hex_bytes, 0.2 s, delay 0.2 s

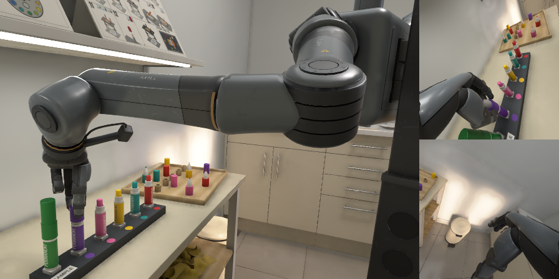R 446 76 1306, 0 100 0, -70 0 71, 96, tips 17 -13 122, 29 106 123, 6 107 125, -18 107 121. L -241 238 533, 1 100 -1, 46 -1 -89, 25, tips 18 -27 123, 25 -68 124, 6 -68 124, -13 -41 59. Base. Camera 358, 1 18 98, 100 -4 0

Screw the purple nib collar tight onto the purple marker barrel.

8008008008008008000008008008008008008008008008008008008008067F47FA807812388B488008008008008008008008008008017FD80D800800800
